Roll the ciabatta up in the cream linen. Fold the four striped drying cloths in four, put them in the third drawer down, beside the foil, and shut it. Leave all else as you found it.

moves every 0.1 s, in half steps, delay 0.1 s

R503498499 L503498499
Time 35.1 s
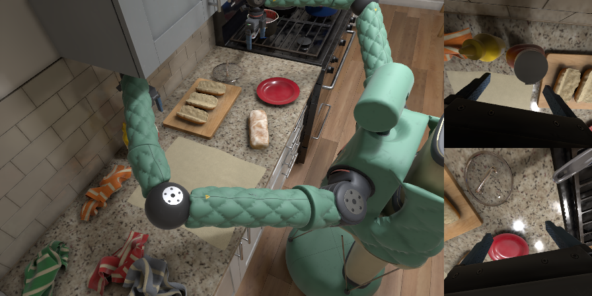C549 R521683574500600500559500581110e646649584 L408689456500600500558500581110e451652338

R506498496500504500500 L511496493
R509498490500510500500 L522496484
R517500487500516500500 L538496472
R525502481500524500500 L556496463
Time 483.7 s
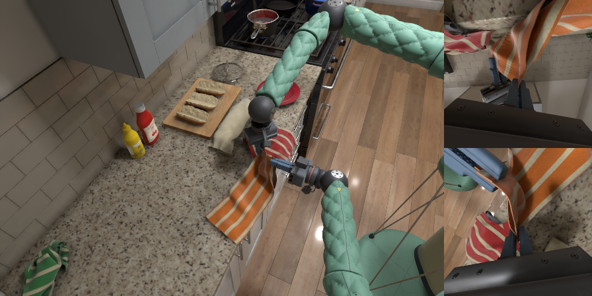C549 R514711426499600500407499463008e593629522 L522699406412501548454468417003e556664259

R501496496500500500497
hold
hold
hold
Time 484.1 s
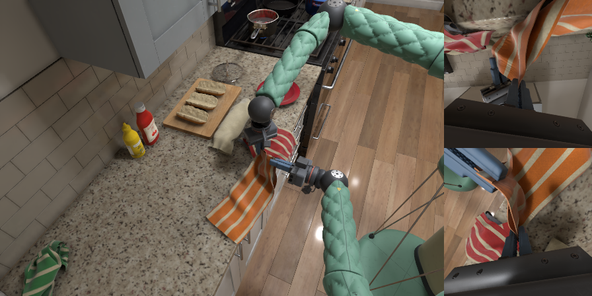C549 R514711426500600500407500463006e593629522 L522699406412501548454468417003e556664259

R497490495500496500497 L501492496503500499500
R491482489499490502500 L499486491506500496500
R483472480499484502500 L496480486509500492500
R479464472497480503500 L495476484511500491500
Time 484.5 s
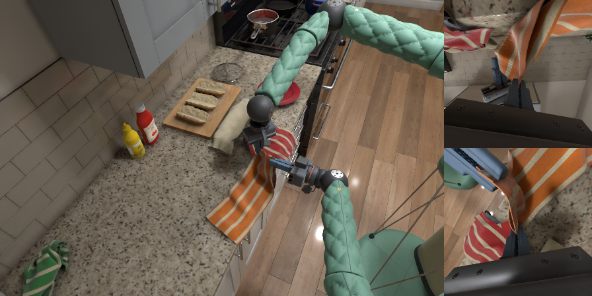C549 R511707423499600499411498455003e591628521 L521696404412502548453474416003e556664257

R476460469497476503497 L493476481511498491500
R474462469497476503500 L492476479514498490500
R472466468497476503500e472494468 L490476478514500490500
R474468464497474503500e471494466 L489480475512500489500
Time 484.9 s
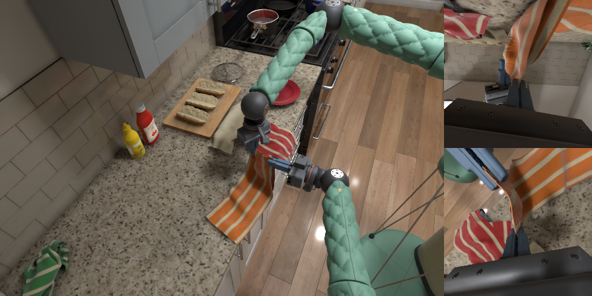C549 R506700417497600496419495442003e587626516 L519692401412504548452485413003e559663252

R474470462496474505500e470498463 L488484471512500489500
R474478462497476503500 L490490472514500490500
R474482462500480500500 L488492471516500488500
R477486461505484497500 L484492470519502487500
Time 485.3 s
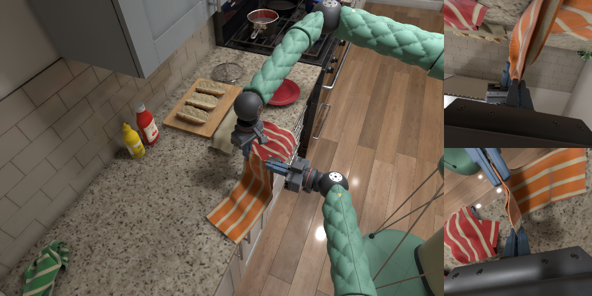C549 R500696410497600494431493428003e582625510 L516690395413507548452498413003e562663245

R477488459510488495500 L484494465523502486500e524508459
R476490457511490493500 L482496463523502486500e525510460
R476490457511492493500 L481496460523502488500
R476490457513492494500 L479496460523502486500
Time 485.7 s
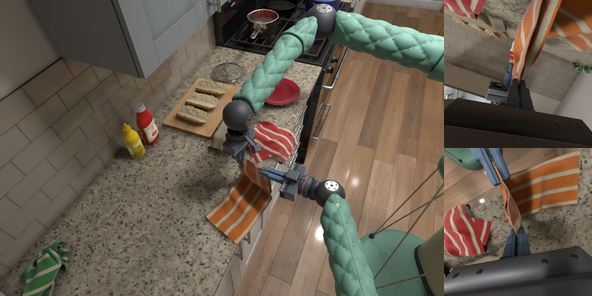C549 R494694401502600501436502423003e574623497 L511690387414508551451517415003e568665235

R475490459512490495500 L479496460523502486500
R477492459510490495500e460498420 L479498460523504488500
R477494461511492493500e462500416 L479496460523504488500
R477494461511492493500e462506414 L477496459523502486500
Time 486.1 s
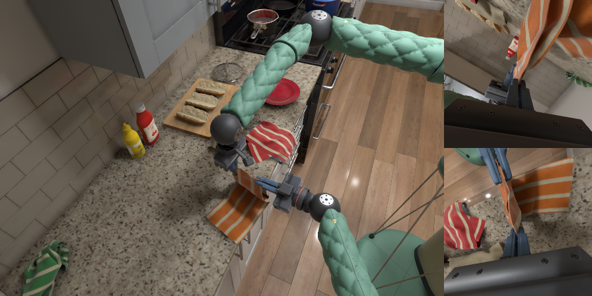C549 R488693391507599510442512419003e566621482 L506690378416507554452537421003e576668226

R478496464511494493500e467508418 L479498462521502486500
R479500466510498495500 L480500464521502486500
R481506469510500495500 L480508464521504486500
R481512469508504494500 L479514466521504486500
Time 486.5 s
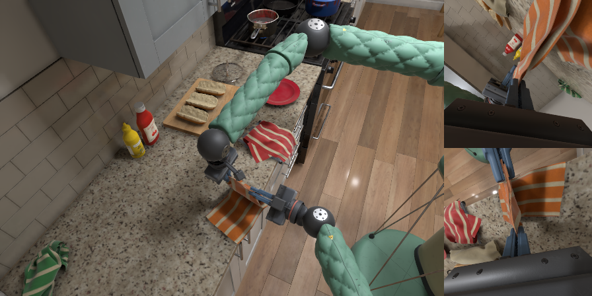C549 R483694383512598518445521419003e561621468 L501691369418507557455554429003e582671219

R481518467508506496500 L478522464521502486500
R481522469508504496500 L480526464519502485500
R482526471508504494500 L479530466519504485500
R484530472508504494500e481536414 L481534469521504486500
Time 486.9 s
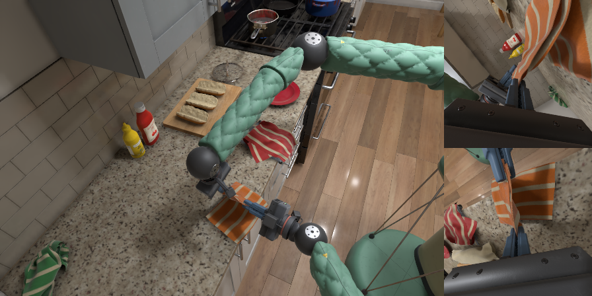C549 R478699376517596523443528423003e557625454 L495697361420507560461570440003e589677213

R485530474508504496500e484534417 L483536469521502486500
R486528477508504496500e485538415 L484532472519502485500
R488530477506504496500e487542416 L485534474520502483500
R488532477506504496500e493542418 L488534477523502482500
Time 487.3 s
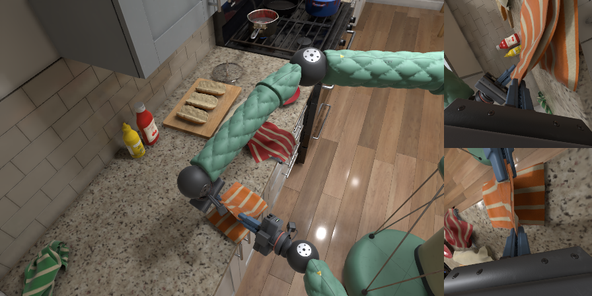C549 R474708369522593528442536427003e554630441 L490706353422507563471584454003e596685211

R489534482505504497500 L488536479523502482500
R491536482505502497500 L489538482522500484500e520548511
R492538485503502497500 L490538484520500483500e519550512
R492534487503502499500 L494536487518500485500e520552515
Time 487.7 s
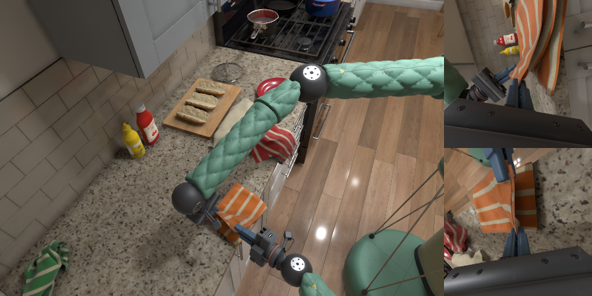C549 R471715365525592530441539429003e554637430 L488714350424507564481592467003e601695211

R496528492503502499500 L497528491514500488500e517544514
R499518496503502499500 L499518496511500493500e510534514
R502506501 L501508498506500496500e503522511
hold
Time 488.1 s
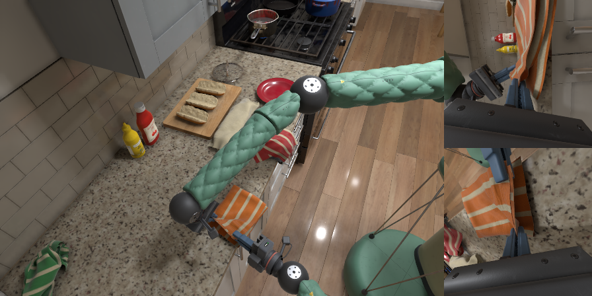C549 R470720364526591531441541431003e554641425 L487719348424507565487596475003e605701213

R503498503
hold
hold
hold
L503496503
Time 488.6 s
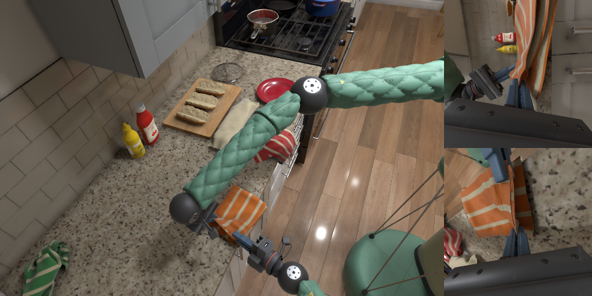C549 R470720364526591531441541431003e554641425 L487719348424507565487596475003e605701212

L502496507
hold
hold
hold
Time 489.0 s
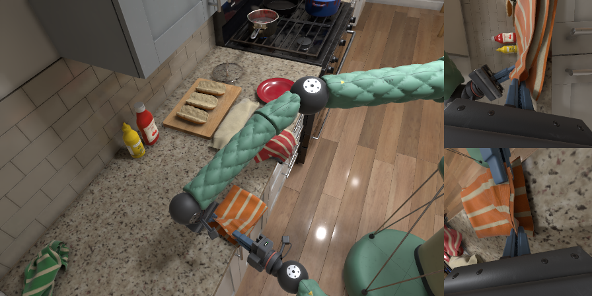C549 R470720364526591531441541431003e554641425 L487719349424507565487596475003e604701213

R496498501 L494496500
R488498498 L488498498
R492498499 L492498499
hold
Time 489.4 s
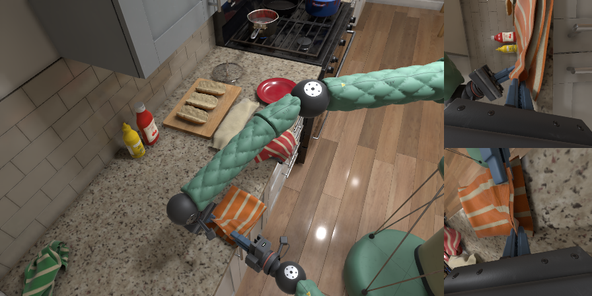C549 R468721363526591531441541431003e554642421 L485720348424507565487596475003e604701213

L501496503
hold
L501496503500500500511
L502496501
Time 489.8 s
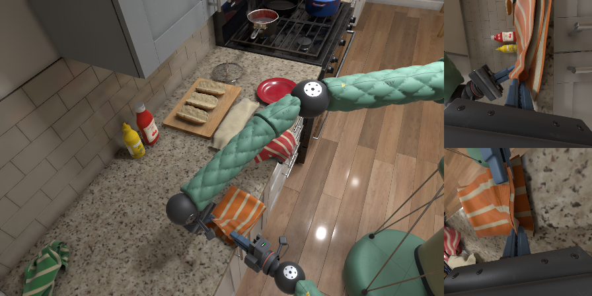C549 R468720363526591531441541431003e554642422 L484719348424507565487596475009e603701214

hold
hold
hold
L503496503
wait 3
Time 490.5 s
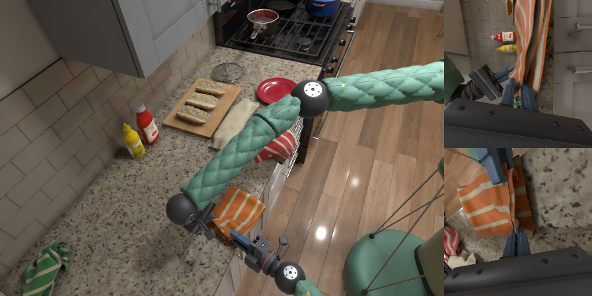C549 R468720363526591531441541431003e554642422 L485719348424507565487596475014e604701213

L509496497
L518494489
L530492478
L538490472
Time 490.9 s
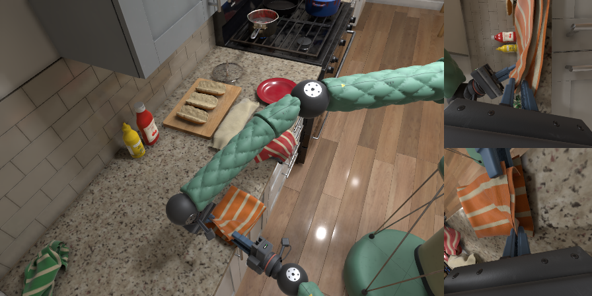C549 R468720363526591531441541431003e554642422 L488719345424507565487596475014e607700210

L539490469
L539488470
L533492477
L521494486
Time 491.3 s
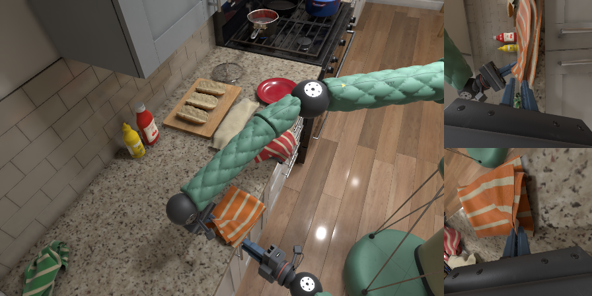C549 R468720363526591531441541431003e554642422 L496717338424507565487596475014e614698204

L510496495
L504496499
hold
hold
R504496501500500500513
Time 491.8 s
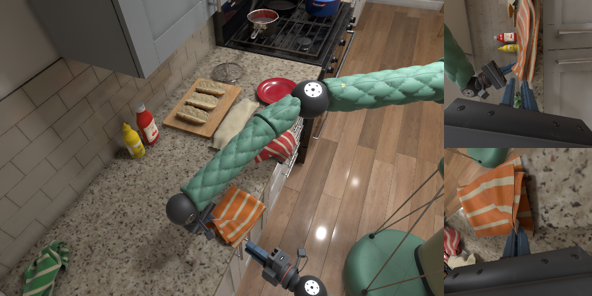C549 R468720363526591531441541431003e554642422 L497717337424507565487596475014e616698203

hold
hold
hold
hold
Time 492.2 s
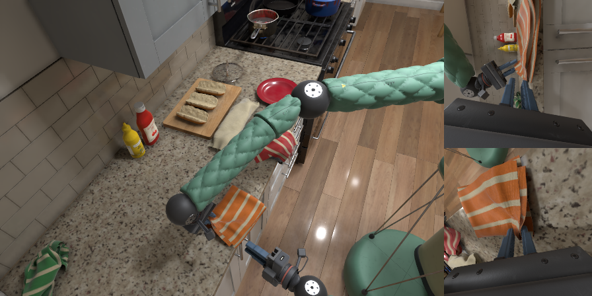C549 R468720363526591531441541431016e554642421 L497717337424507565487596475014e616698203

hold
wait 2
R498486493500500500516 L503482503497500497540
R490474484 L506468502493500489540
R488466477 L504460499492500485540
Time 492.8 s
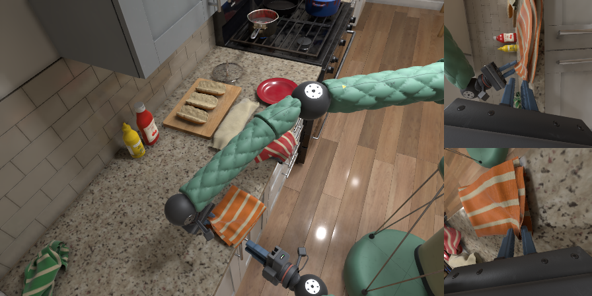C549 R466718361527591531441541431032e554642418 L497714338424511564491596473029e612690201

R491464482 L504460499491500482531e461414490
R493462483 L504460499491500482500e466422493
R496458492496502505500 L500456500496492480500e472440497
R501456498491504510500 L495452496504482476500
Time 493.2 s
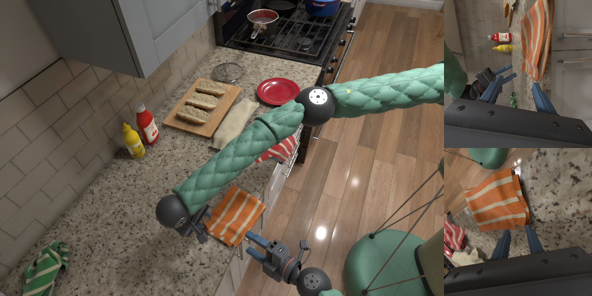C549 R464710357526592530440540431032e554639413 L497706337425524562505595469060e606673198

R503454509488504511500 L488452498508478475500
R508458513488504511500 L480454498507478477500
R510460514488506511500e498480531 L472456495508476475500
R510460514488506511500 L469458492508476475500
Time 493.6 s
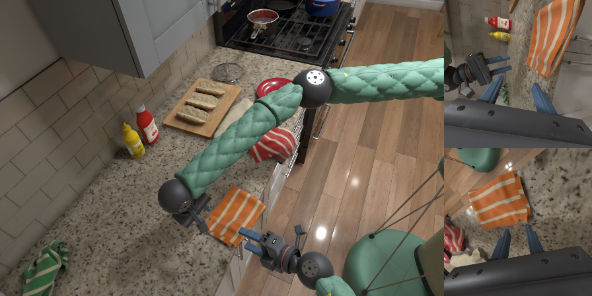C549 R464702359518596521434528430032e554631427 L492697336421535550527593477060e600665200

R513462517488504511500 L464462493509476478500
R516464522489504509500 L460466494509476478500
R515466524489506509500 L456468492508476475500
R515468524488506511500 L458470493508478475500
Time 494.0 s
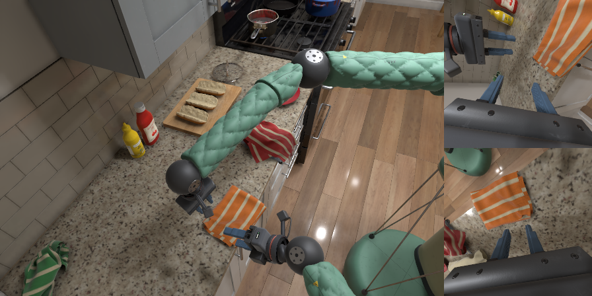C549 R467694362511599513430517431032e555625441 L483690333421547539547588490060e593659205

R519472527488506511500 L458474493509476478500
R519474527488504511500 L456478492509476478500e457482537
R519478527489504509500e509496543 L458486493508476475500
R518480529491506510500 L460486494507476477500
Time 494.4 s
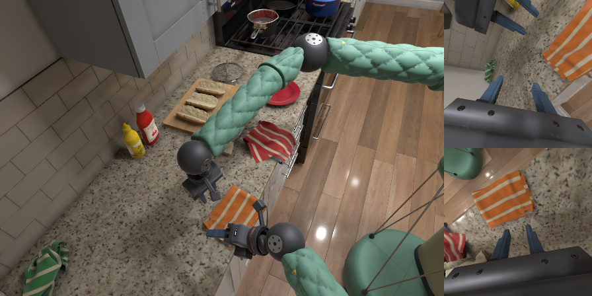C549 R470689368503600504427505432032e558621457 L474686332424559529562578505060e586655211

R520482529493508508500 L462490494511474480500
R522488528496512505500 L463494497515474486500
R526488531498514506500 L461494496516472490500
R527488534499514504500 L463494497517472493500
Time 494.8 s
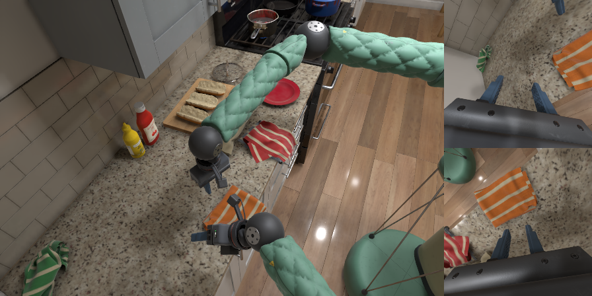C549 R475687374498600501421499439032e561619468 L464685330427565520568568526060e579655217

R533488536499514502500 L463494497517472493500
R535488534501514503500 L461494496517472493500
R538486538501516504500e513492531 L461492496517470493500
R542486541501516504500e514492534 L461494498517470493500
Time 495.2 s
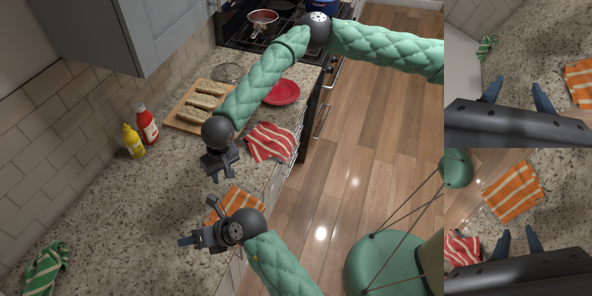C549 R482685382495600501415497448032e566616479 L455684329428568513564559549060e575657224

R543488541501514504500e516498537 L461494496517472493500
R546490540499514502500e518500537 L459496497517472493500
R549490543499516502500 L458496495517470493500
R553490544501516503500 L460494500517470493500
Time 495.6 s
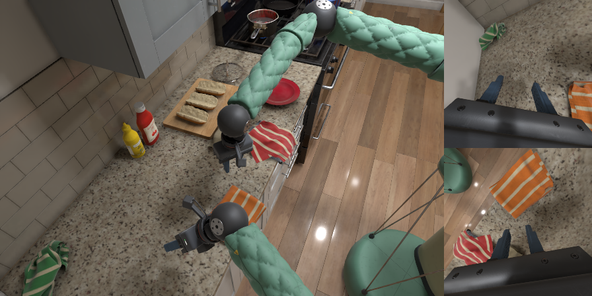C549 R491683391493600502409494458032e572613491 L446684328430571507554547570060e569659231

R555492545501514503500 L461494498515472492500e466506554
R557490546501514504500 L459496497515472492500e465502556
R562490549501516504500 L457496497517470493500e467504557
R563492547501514503500 L460496500517472493500
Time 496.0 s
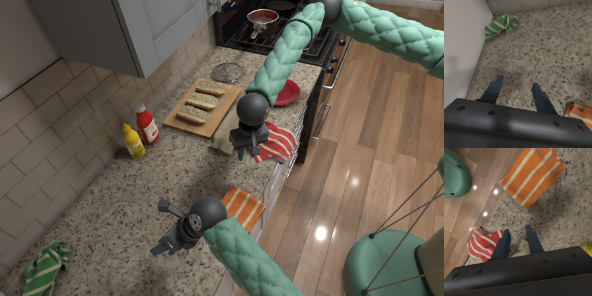C549 R503682400489599504405491469032e580611503 L436684327433575501539534585060e564659240

R564494550499514502500e533500546 L458494499517472493500
R566494550499516502500 L456496499517472493500
R568492551501516503500 L456496499517470493500
R571494552501514503500 L456496499517470493500
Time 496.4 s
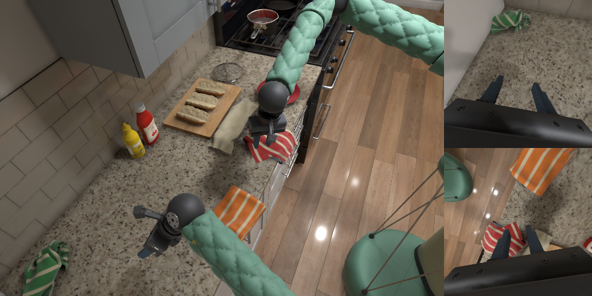C549 R517681411488599505403489480032e590609515 L426684327439579497521520596060e559659250

R575494555501514504500e547504551 L454496498517470493500
R573496555501514504500e547506549 L456496499516472495500
R573494553501514503500e548508547 L456496499516472495500
R568496549499514502500e547510542 L459498497514474494500
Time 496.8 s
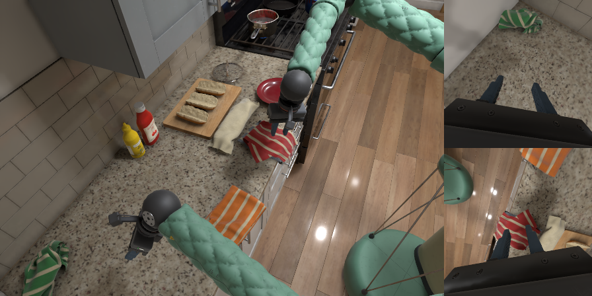C549 R533680423485599507401486490032e603609528 L415684327444583494500507600060e553658263

R555496539499512502500 L467498498512480495500
R540498525502508501500 L480498498508486496500
R522498511 L491496495
L499496497502498501500
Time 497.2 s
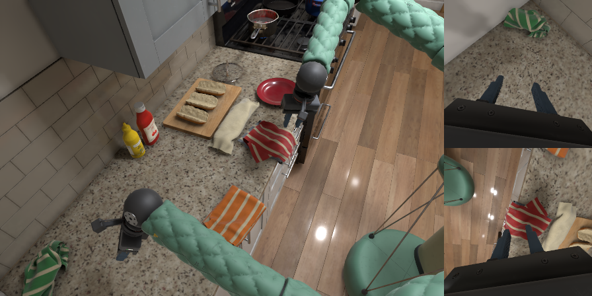C549 R542680430484598509401485497032e611610535 L410684327448585493489501599060e550656271

hold
hold
R503496499
hold
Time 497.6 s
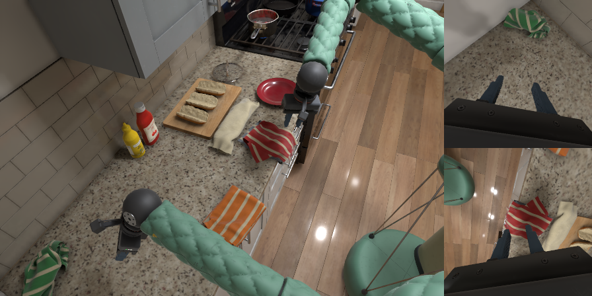C549 R542680430485598509401485497032e611610535 L410684327448585494489501599060e550656271

L505496497
L504496493
hold
hold
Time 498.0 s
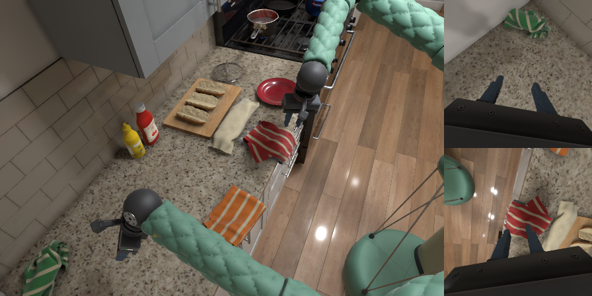C549 R542680430485598509401485496032e611610535 L410684326447585494489501599060e551656271

hold
L504496499
hold
B502500500
B505499500
